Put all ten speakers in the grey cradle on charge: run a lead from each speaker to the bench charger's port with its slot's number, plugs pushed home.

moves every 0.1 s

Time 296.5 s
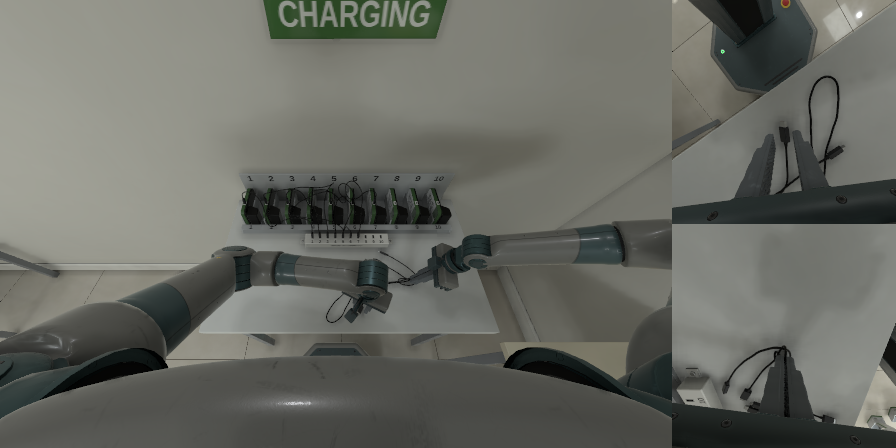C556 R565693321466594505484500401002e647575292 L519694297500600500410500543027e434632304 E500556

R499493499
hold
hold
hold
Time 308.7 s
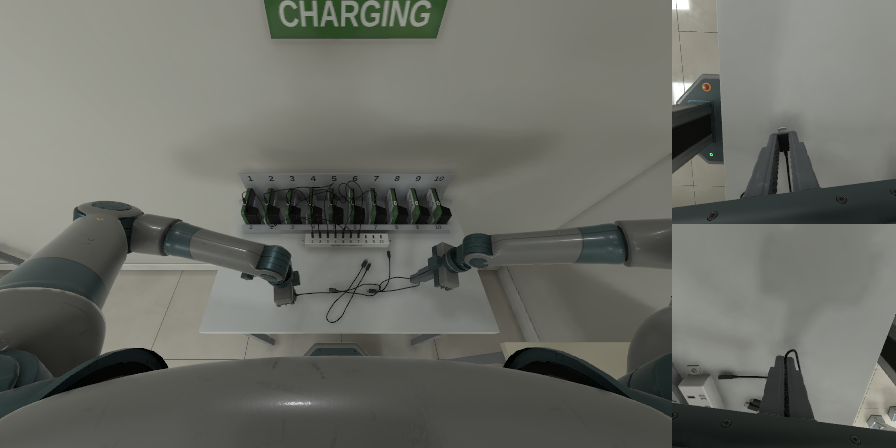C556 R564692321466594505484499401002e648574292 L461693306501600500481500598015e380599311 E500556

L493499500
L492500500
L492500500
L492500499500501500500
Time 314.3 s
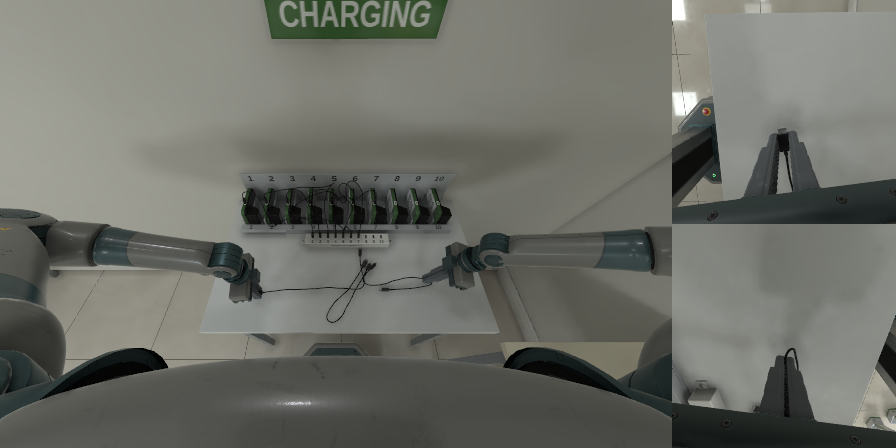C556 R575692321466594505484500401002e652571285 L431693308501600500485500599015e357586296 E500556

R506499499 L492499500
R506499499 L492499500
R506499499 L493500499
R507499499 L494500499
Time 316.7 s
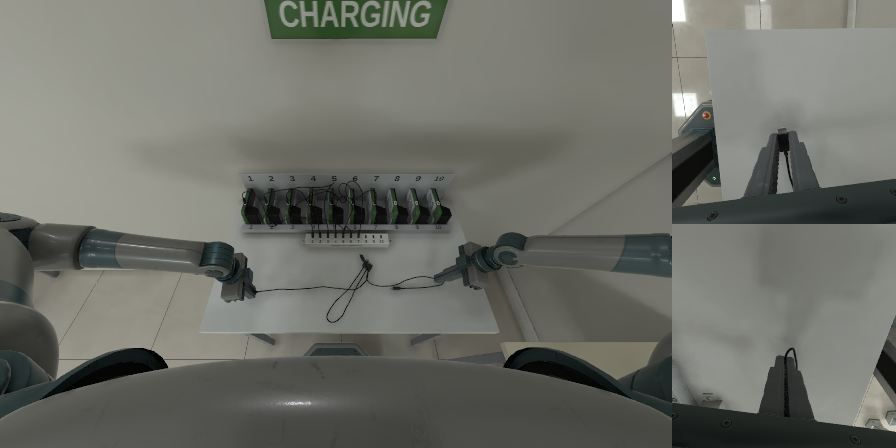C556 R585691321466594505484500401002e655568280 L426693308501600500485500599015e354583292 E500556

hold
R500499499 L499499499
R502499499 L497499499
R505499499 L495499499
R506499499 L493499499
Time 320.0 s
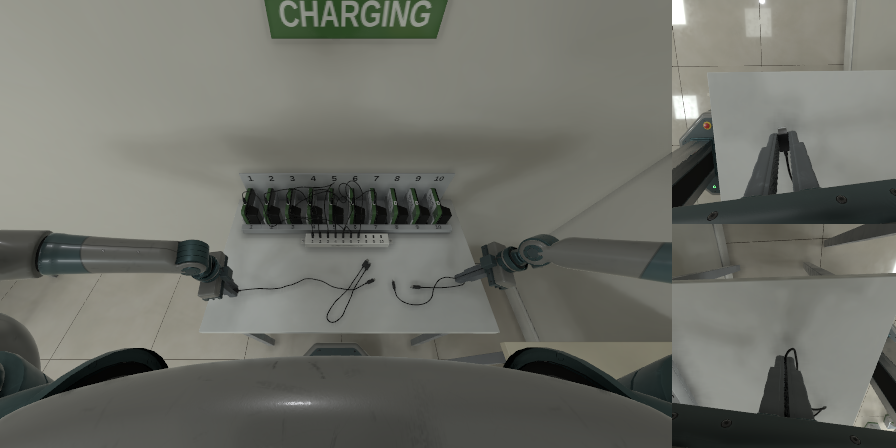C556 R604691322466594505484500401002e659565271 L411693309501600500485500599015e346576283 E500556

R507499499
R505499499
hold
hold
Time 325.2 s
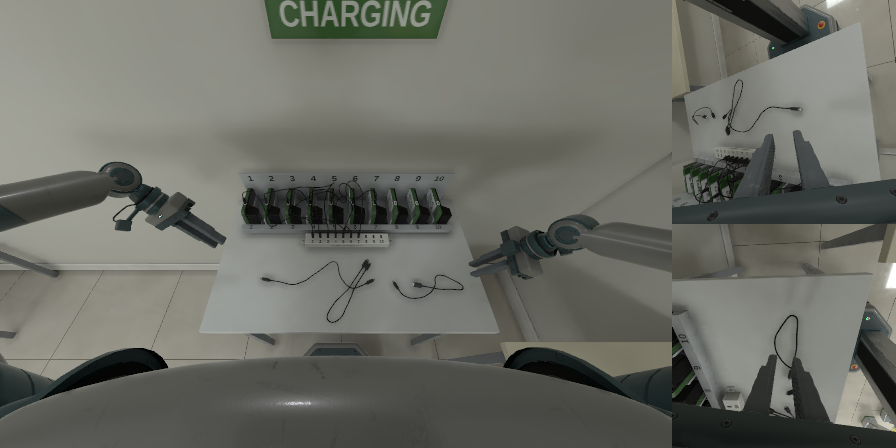C556 R606670322466594505484500401022e664557258 L411649332555582486417555499028e338561271 E500556

L500499499
hold
hold
hold
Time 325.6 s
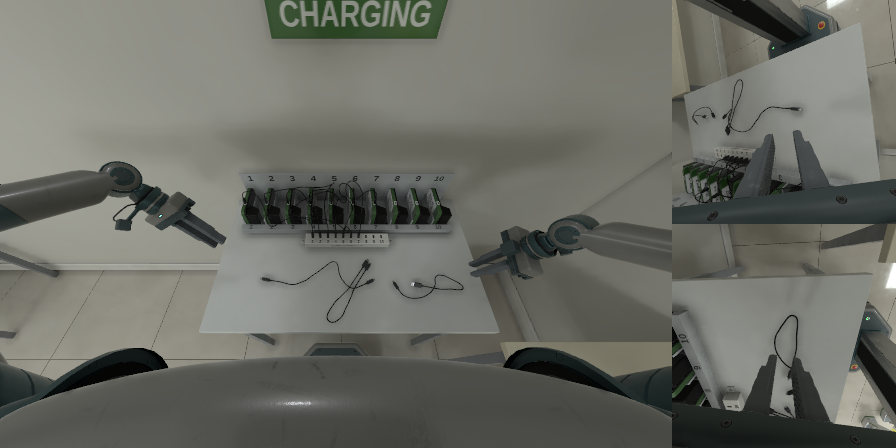C556 R606670322466594505484500401022e664557258 L411649332555582486417555498028e338561271 E500556

hold
hold
R501499499
hold
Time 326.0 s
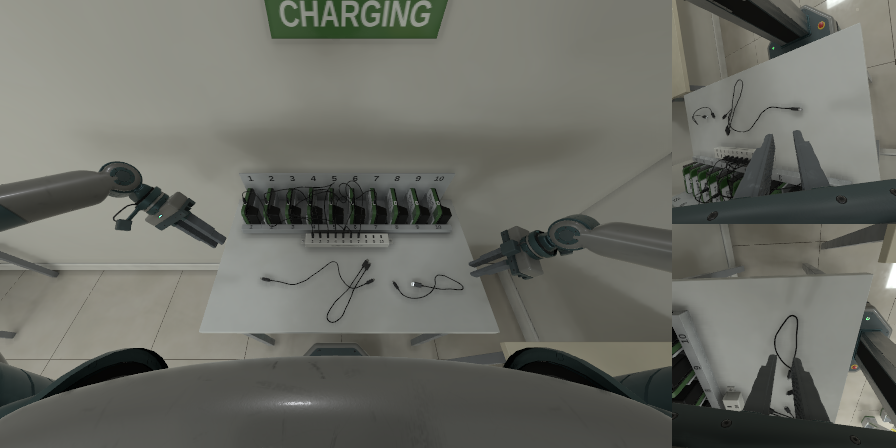C556 R606670322466594505484500401022e664557258 L411649332555582486417555498028e338561271 E500556

hold
hold
hold
hold
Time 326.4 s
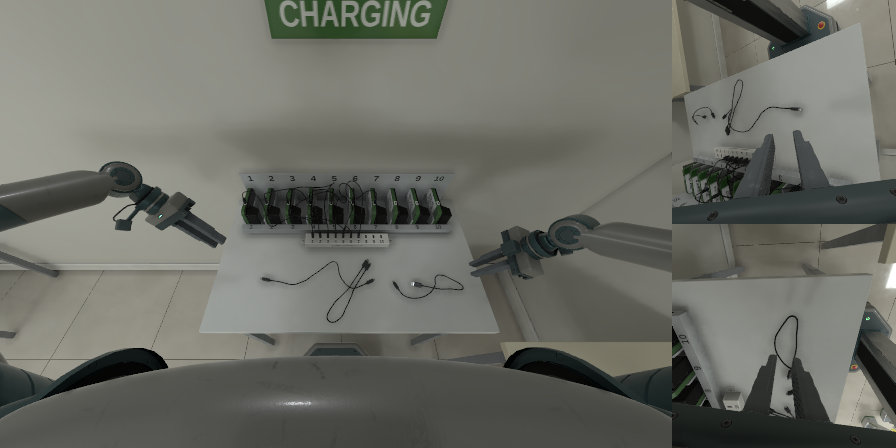C556 R606670322466594505484500401022e664557258 L411649332555582486417555498028e338561271 E500556

hold
hold
hold
hold
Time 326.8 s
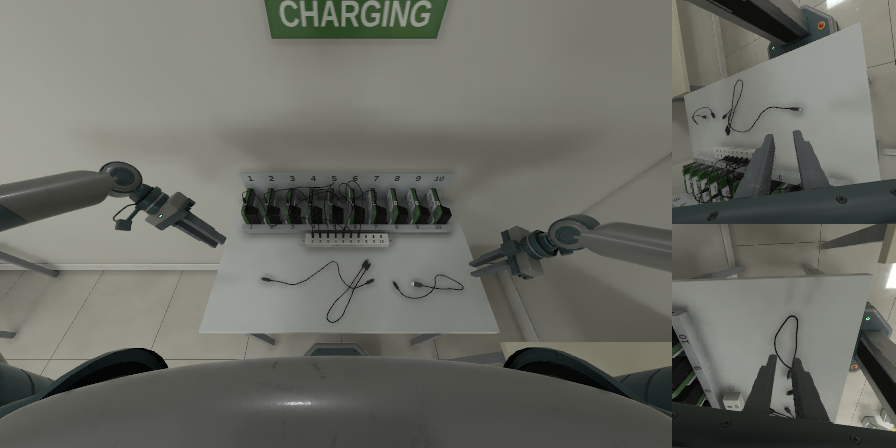C556 R606670322466594505484500401022e664557258 L411649332555582486417555498028e338561271 E500556

hold
hold
hold
hold
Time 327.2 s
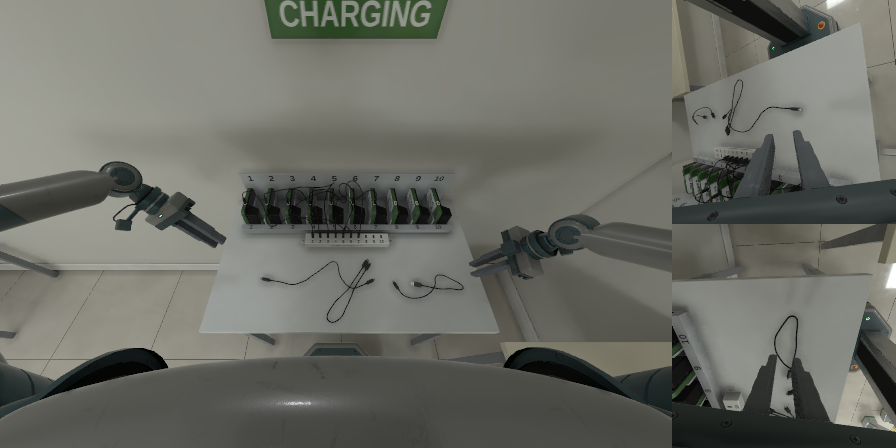C556 R606670322466594505484500401022e664557258 L411649332555582486417555498028e338561271 E500556

hold
hold
hold
hold
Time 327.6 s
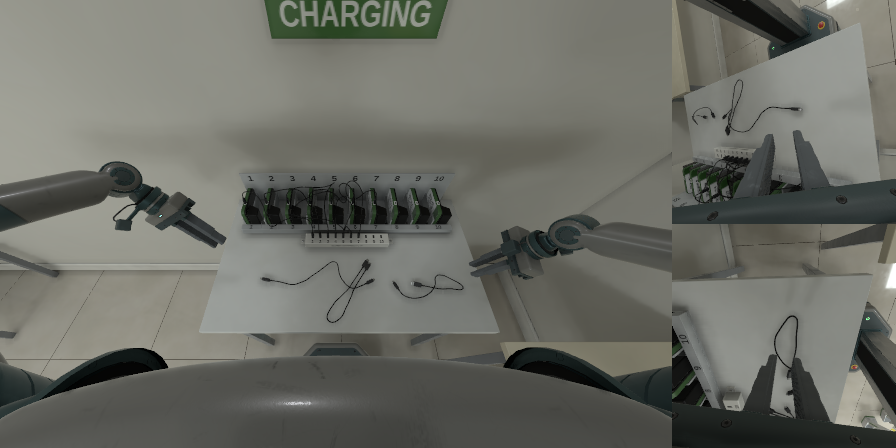C556 R606670322466594505484500401022e664557258 L411649332555582486417555498028e338561271 E500556

R499499500
R499499503502497500500
R497500507505493500500
R494500513509487499500
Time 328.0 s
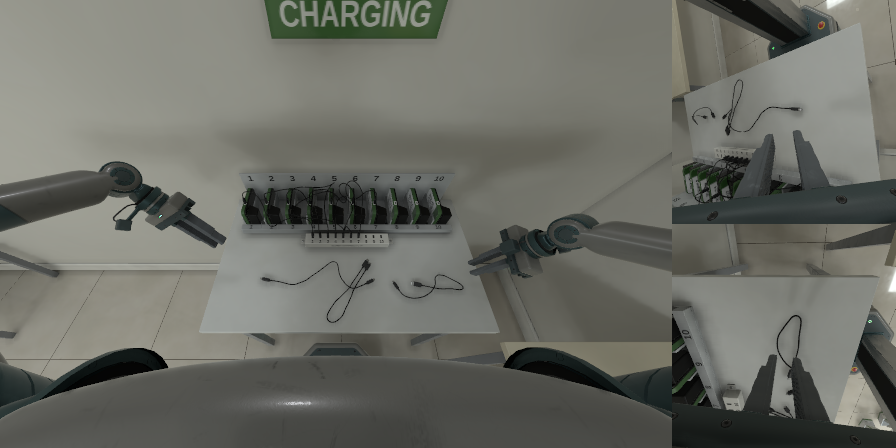C556 R605670323466594507489503401022e664557259 L411649332555582486417555498028e338561271 E500556

R489501518513482498500
R482501522517476497500
R476502522520472496500
R470503520521469495500
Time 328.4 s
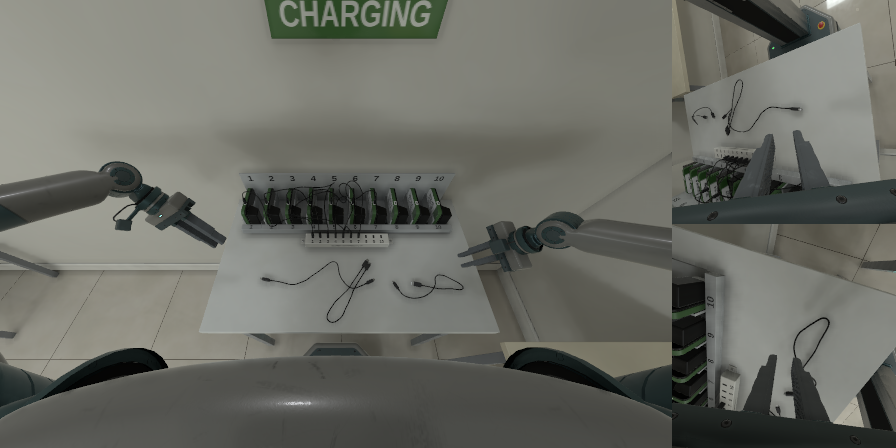C556 R599671331466593516518523404022e663558263 L411649332555582486417555498028e338561271 E500556

R466504516522469494500
R463505511522469493500
R461505507522469493500
R461505504522469492500
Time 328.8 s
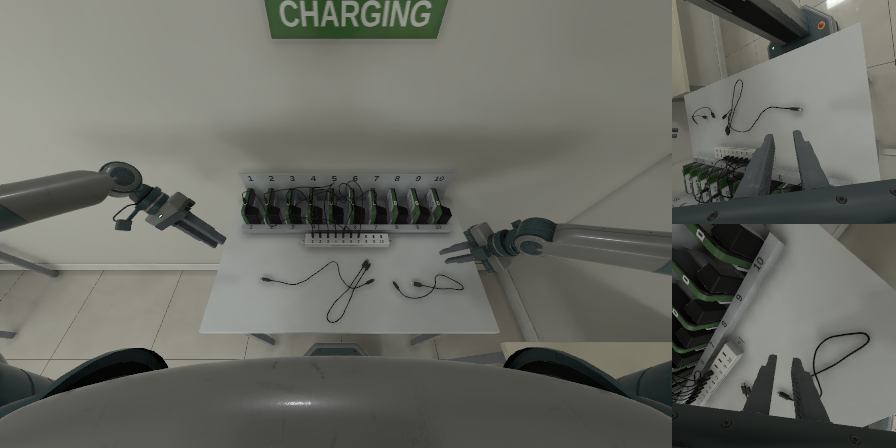C556 R586673335465590526554542427022e661561269 L411649332555582486417555498028e338561271 E500556

R461505502522470491500
R461507499523471489500
R461508496523471488500
R462508494523471487500
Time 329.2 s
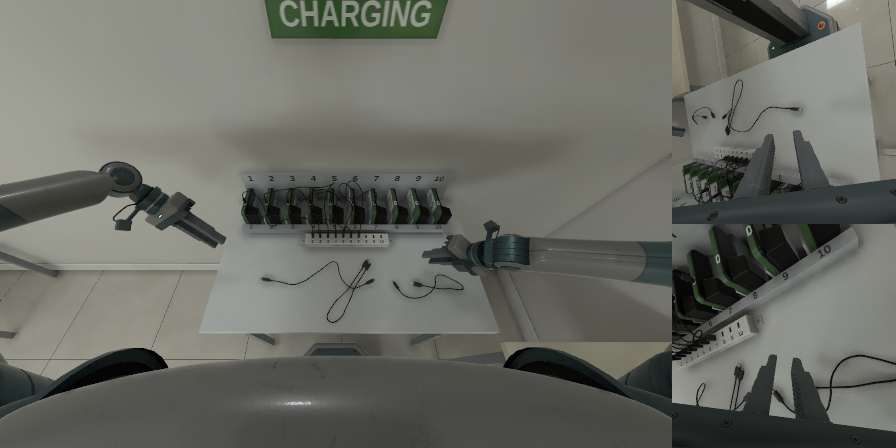C556 R573676334465586537580548464022e658568274 L411649332555582486417555498028e338561271 E500556

R463509492522471487500e488526516
R464510490522472486500e486528517
R465512486522473485500
R468513483522473483500
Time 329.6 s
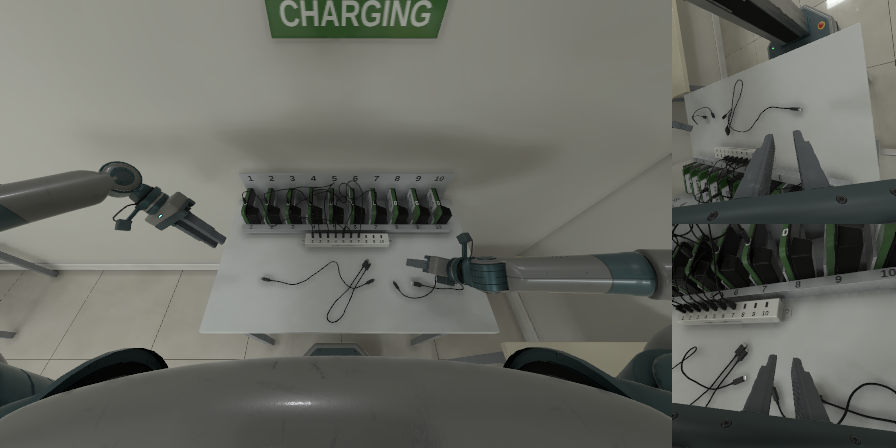C556 R561680330465581548593537505022e654578280 L411649332555582486417555498028e338561271 E500556

R471514480522474483500
R477516477521475482500
R482518475520477483500
R487519478517481486500
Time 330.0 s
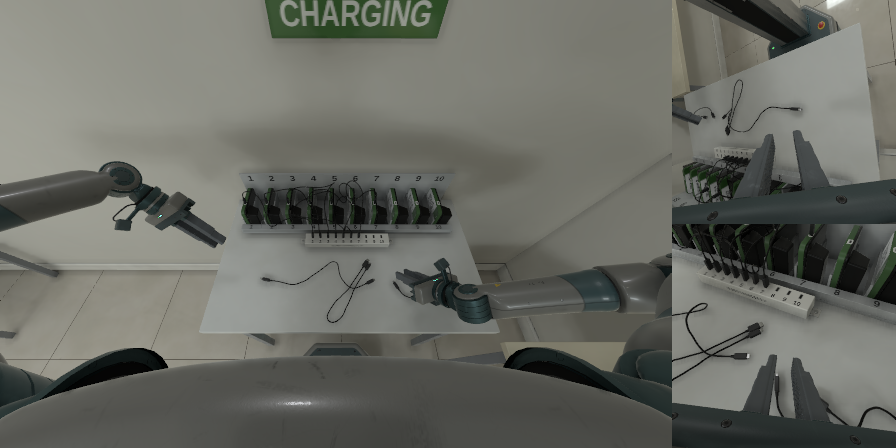C556 R553686323466575557591512539022e648589282 L411649332555582486417555498028e338561271 E500556

R492519482513486489500
R496515488508491493500
R499511493
R500506497
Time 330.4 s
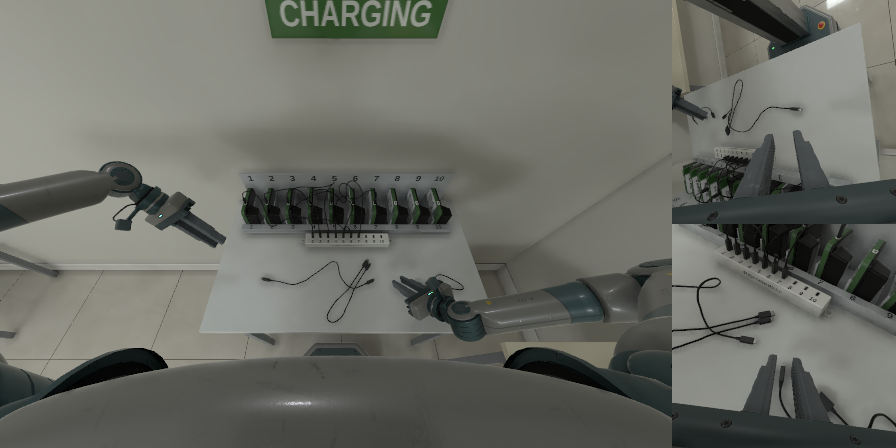C556 R551691319466572560587500549022e645596282 L411649332555582486417555498028e338561271 E500556

hold
R500501499500500500500
R501500499
hold
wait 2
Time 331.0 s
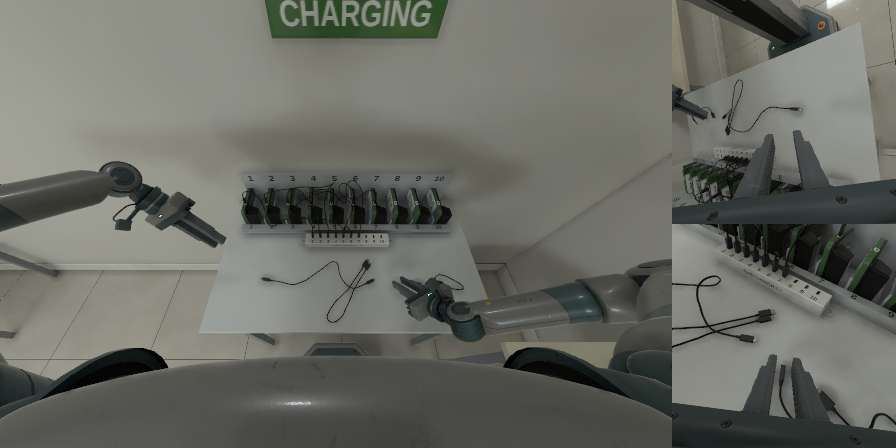C556 R551691319466572560587500549022e645596281 L411649332555582486417555498028e338561271 E500556

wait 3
R501503499
R501507499500500500497
R501512499501501501500
R501515499
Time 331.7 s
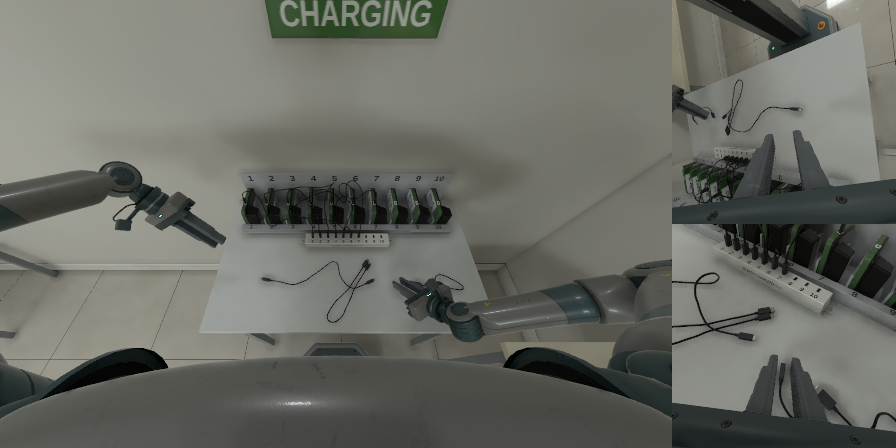C556 R551693319466572560587500549019e645598281 L411649332555582486417555498028e338561271 E500556

R501516498
R501514499500500501500
R501510499500500501500
R501506499
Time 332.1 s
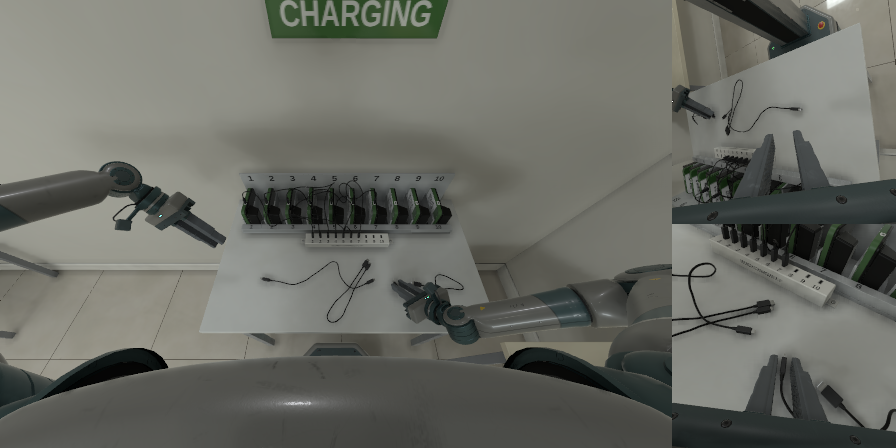C556 R552699319465571561588501548019e643601280 L411649332555582486417555498028e338561271 E500556

hold
hold
hold
R500501499500500500481
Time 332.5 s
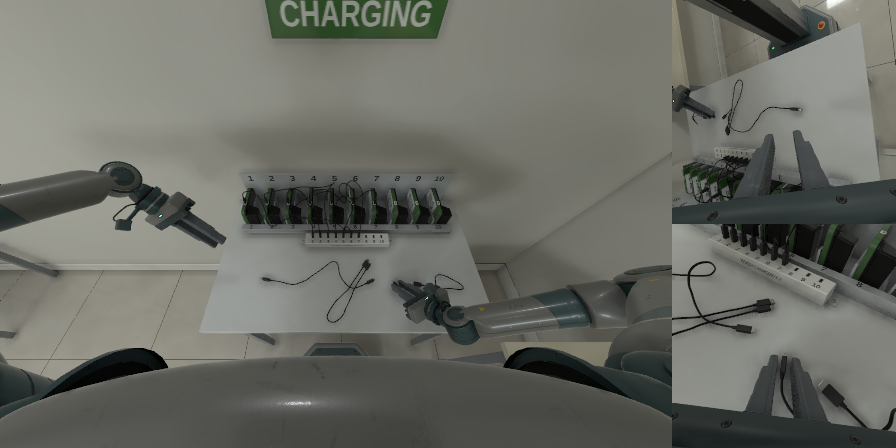C556 R552699319465571561588501548019e643601280 L411649332555582486417555498028e338561271 E500556

Re498499505
hold
hold
hold
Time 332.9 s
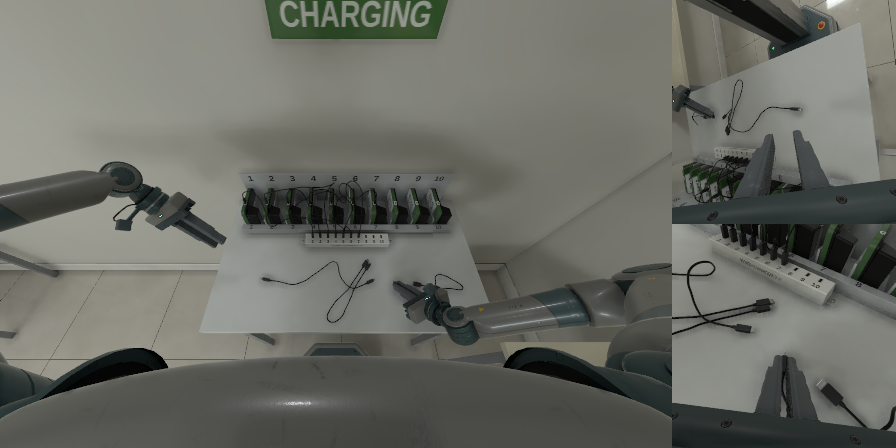C556 R552699319465571561588501548007e643601281 L411649332555582486417555498028e338561271 E500556

hold
R500496499
R501491500500501500500
R501483501499503502500
